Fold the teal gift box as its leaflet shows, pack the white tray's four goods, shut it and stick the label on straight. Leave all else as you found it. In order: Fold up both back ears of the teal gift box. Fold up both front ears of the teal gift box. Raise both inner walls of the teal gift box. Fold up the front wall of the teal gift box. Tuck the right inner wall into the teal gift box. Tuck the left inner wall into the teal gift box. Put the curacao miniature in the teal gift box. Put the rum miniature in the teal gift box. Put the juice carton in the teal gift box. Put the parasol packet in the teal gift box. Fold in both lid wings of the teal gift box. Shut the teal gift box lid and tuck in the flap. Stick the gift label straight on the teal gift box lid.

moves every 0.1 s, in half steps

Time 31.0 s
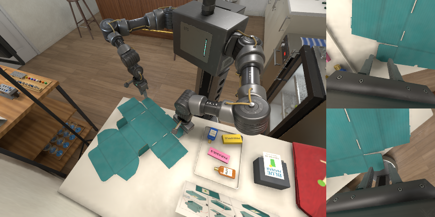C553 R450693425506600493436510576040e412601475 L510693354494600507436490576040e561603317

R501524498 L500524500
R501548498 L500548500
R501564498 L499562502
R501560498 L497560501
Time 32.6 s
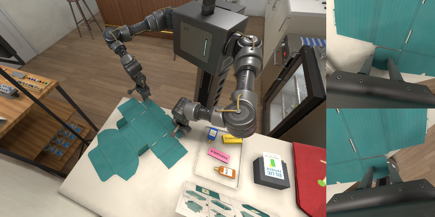C553 R452705422506600493436509576041e414610471 L508705356495600507436492576041e556611319

R512456486 L487456515
R518452480 L483450522
R524450470 L477450528
R524456470496500495500 L474454529504500505500
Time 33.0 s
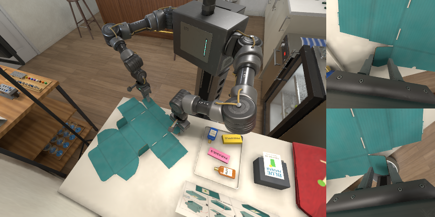C553 R455696419506600493436509576040e416604467 L505696360495600507436491576040e553605320

R506474494485500489500 L495472504514500512500
R480492523476500482500 L518490476524500518500
R470508536472500477500 L532510465528500523500
R474520533473500475500 L528520472530500524500
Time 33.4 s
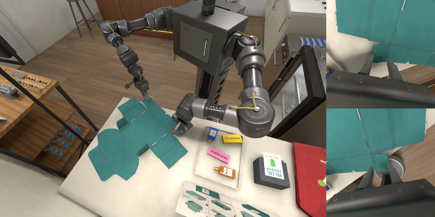C553 R453693421516597480438526574040e410606483 L507693357484597520438475574040e568607316

R481536526473500475500 L519536479528500523500
R488544514474500478500 L511544485526500522500
R508534491479500484500 L492532507520500518500
R524514470487500490500 L477512528512500511500
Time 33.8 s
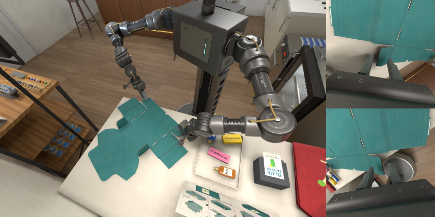C553 R451700424531588464443547567040e408618502 L509701355470588537443453567040e585616315

R535484460e502498464 L465484540
R534464457498502499500e502480453 L463464544e459482499
R540456451e503474442 L459456548
R546462448 L456462553
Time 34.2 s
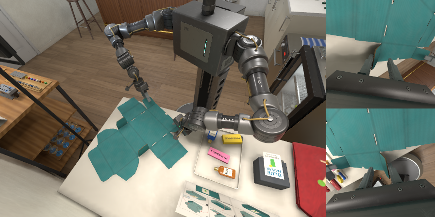C553 R458695415532587462444550567040e409616494 L501695364468587538444450567040e577615315

R549480443 L453480558
R550500441 L452500560502500501500
R545524445 L455524555
R540538454 L461540544
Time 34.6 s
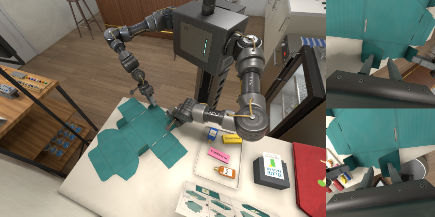C553 R468694404532587462444549567040e412617479 L492694375468587539444450566040e564617317

R528546468 L472546532
R518542480 L484542521
R508530491 L493528512
R504510498 L498510503
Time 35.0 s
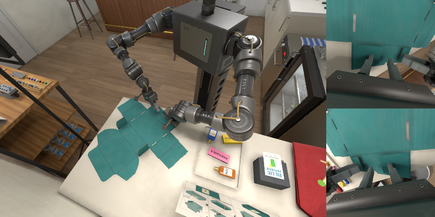C553 R472702399532587462444549567040e415624473 L488702380468587539444450566040e558623320

R497478505502500501500 L505478496497500498500
R491450511505500503500e491450499 L509450489495500497500e498454492
R487430515506500506500e489432498 L511430485493500496500e499436490
R487426515506500506500e491430499 L514426487494500494500
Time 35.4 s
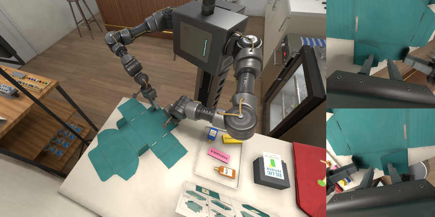C553 R470694400530588464443547568040e414616473 L489694378470588536443453568040e558616319

R489426515506500506500 L514426487494500494500
R489432512507500504500 L511432485494500494500
R492458509 L506458490
R497484505 L502484497
